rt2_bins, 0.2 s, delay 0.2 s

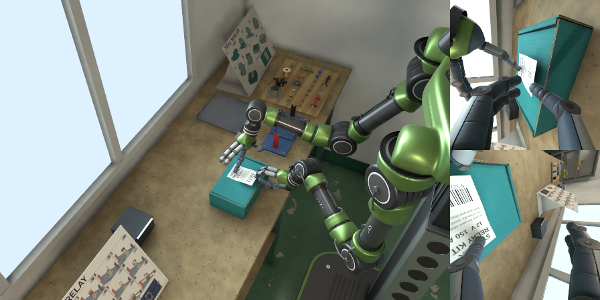R 633 15 962, 18 85 -50, 11 49 87, 126, tips 0 -75 145, 12 74 147, -12 74 147. L 514 -13 920, 91 -4 -40, -40 2 -91, 13, tips 0 16 145, 12 -14 147, -12 -14 146. Base. Camera 177 979 2243, 30 -60 -75, -90 -44 0

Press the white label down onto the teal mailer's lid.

0 129 121 137 128 128 128 0 128 128 128 128 128 128 128 128 128 108 159 133 128 128 128 229 128 128 128 128 128 128 128 128 128 128 128 128
